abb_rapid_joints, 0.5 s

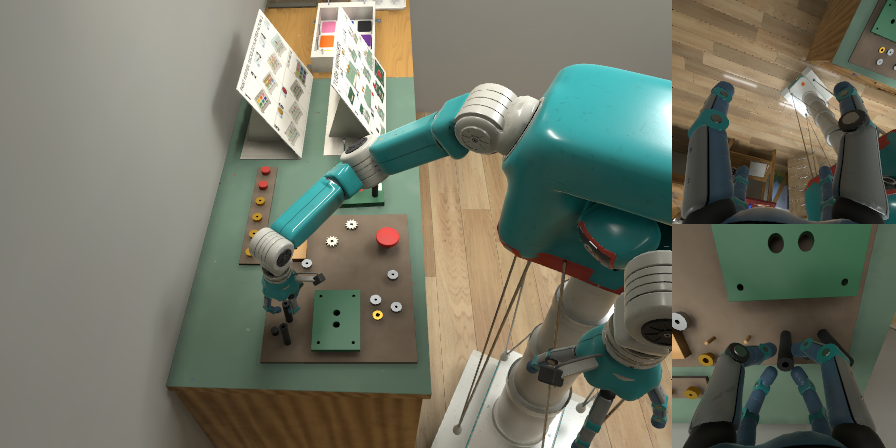R joints -7 49 9 86 48 -89 9, 291 -598 83, -2 -1 -100, 94 -35 -1, 27, tips 0 -20 123, 20 0 123, 0 20 123, -20 0 123. L joints 106 25 -65 79 -74 102 -11, 419 -7 507, 0 0 -100, 0 -100 0, 126, tips 0 73 123, 73 0 123, 0 -73 123, -73 0 123. Torso joints 663. Base. Camera 782 -120 1165, -53 -35 -77, -48 87 -6
T_ROB_R: MoveAbsJ [-6.6,48.6,9.0,86.1,48.4,-88.6,9.4], vmax, fine, tool0;
T_ROB_R: g_MoveTo 26.9;
T_ROB_R: Set_thumb [0.0,-20.0,123.3];
T_ROB_R: Set_index [20.1,0.0,123.3];
T_ROB_R: Set_middle [0.0,20.2,122.8];
T_ROB_R: Set_ring [-19.8,0.0,122.6];
T_ROB_L: MoveAbsJ [105.7,25.2,-65.1,79.2,-74.3,102.0,-11.0], vmax, fine, tool0;
T_ROB_L: g_MoveTo 126.1;
T_ROB_L: Set_thumb [0.0,72.7,123.1];
T_ROB_L: Set_index [72.8,0.0,123.1];
T_ROB_L: Set_middle [0.0,-72.8,123.1];
T_ROB_L: Set_ring [-72.8,0.0,123.1];
Set_torso [662.9];
Set_base [0.0,0.0,0.0];

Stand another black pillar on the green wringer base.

T_ROB_R: MoveAbsJ [-6.5,48.4,8.8,85.8,48.2,-88.3,9.3], vmax, fine, tool0;
T_ROB_R: g_MoveTo 16.5;
T_ROB_R: Set_thumb [0.0,-14.0,123.3];
T_ROB_R: Set_index [15.1,0.0,123.3];
T_ROB_R: Set_middle [0.0,16.2,123.8];
T_ROB_R: Set_ring [-15.9,0.0,123.6];
Set_base [-0.1,0.0,0.0];
